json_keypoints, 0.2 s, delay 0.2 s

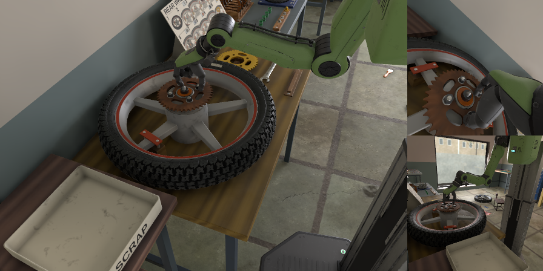R 527 -259 175, -1 -8 -100, 98 -20 0, 32, tips 19 13 124, 17 78 125, 6 43 74, -10 40 66. Base. Camera 273 549 777, 19 -69 -70, -98 -21 -6
{"arm": {"points": [528.2, -248.9, 294.9, 500.8, -253.5, 175.3, 552.2, -264.1, 175.4], "thumb": [18.5, 13.1, 124.0], "index": [17.2, 77.9, 125.3], "middle": [6.4, 43.3, 73.9], "ring": [-9.9, 40.4, 65.8]}, "base": [0.0, 0.0, 0.000]}

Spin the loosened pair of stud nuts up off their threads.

{"arm": {"points": [534.2, -264.4, 294.6, 506.9, -273.0, 175.4, 556.4, -283.3, 175.5], "thumb": [15.0, 14.9, 124.0], "index": [14.0, 77.4, 125.1], "middle": [6.4, 43.4, 73.7], "ring": [-9.9, 40.4, 65.9]}, "base": [-0.2, 0.0, -0.002]}
